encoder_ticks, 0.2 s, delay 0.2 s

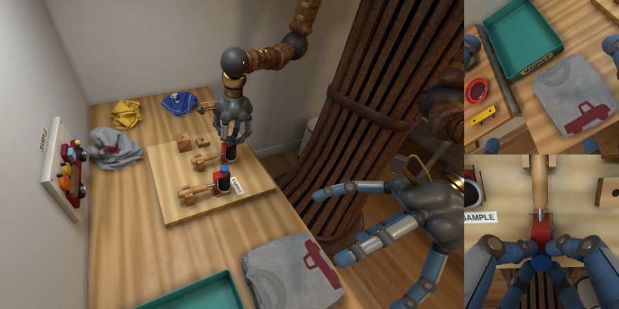R joints 104 9 -118 109 8 -104 168, 501 -185 140, 0 0 -100, -88 -48 0, 24, tips 0 -21 178, 21 0 178, -1 22 178, -22 -1 179. L joints 26 -7 0 120 32 -84 65, 603 325 276, 62 -29 -73, -16 -96 24, 195, tips 0 110 179, 110 0 179, 0 -110 179, -110 0 179. Torso joints 607. Base. Camera 923 337 699, -46 -56 -69, -79 61 3
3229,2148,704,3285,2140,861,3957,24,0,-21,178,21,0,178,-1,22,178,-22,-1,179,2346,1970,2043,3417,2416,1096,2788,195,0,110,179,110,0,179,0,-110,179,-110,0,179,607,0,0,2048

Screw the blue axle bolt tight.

3128,2190,767,3289,2183,869,3609,31,0,-25,178,25,0,177,0,26,178,-26,-1,178,2346,1970,2043,3418,2416,1095,2789,195,0,110,179,110,0,179,0,-110,179,-110,0,179,607,0,0,2048
